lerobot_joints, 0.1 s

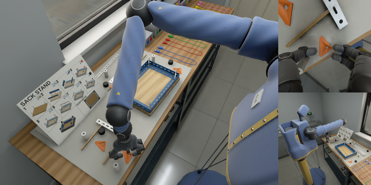R joints 94 7 -117 110 -64 -5 -29, 579 103 29, -1 0 -100, -77 -63 0, 42, tips 0 -33 159, 15 32 160, -15 31 160. Torso joints 801. Base. Camera 369 443 987, 24 -59 -77, -94 -35 -2
{"j1.pos": 94.2, "j2.pos": 7.2, "j3.pos": -117.1, "j4.pos": 109.9, "j5.pos": -63.7, "j6.pos": -4.7, "j7.pos": -28.7, "grip.pos": 28, "thumb_x.pos": 0.0, "thumb_y.pos": -33.2, "thumb_z.pos": 158.7, "index_x.pos": 15.2, "index_y.pos": 31.7, "index_z.pos": 160.2, "middle_x.pos": -15.2, "middle_y.pos": 31.4, "middle_z.pos": 160.0, "t1.pos": 801.4, "forward.pos": 0.0, "left.pos": 0.0, "turn_left.pos": 0.0}

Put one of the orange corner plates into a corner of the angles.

{"j1.pos": 93.0, "j2.pos": 7.1, "j3.pos": -117.9, "j4.pos": 109.1, "j5.pos": -63.1, "j6.pos": -6.0, "j7.pos": -29.4, "grip.pos": 28, "thumb_x.pos": 0.0, "thumb_y.pos": -33.0, "thumb_z.pos": 158.6, "index_x.pos": 15.2, "index_y.pos": 31.8, "index_z.pos": 160.1, "middle_x.pos": -15.2, "middle_y.pos": 31.6, "middle_z.pos": 159.9, "t1.pos": 801.5, "forward.pos": 0.0, "left.pos": 0.0, "turn_left.pos": 0.0}
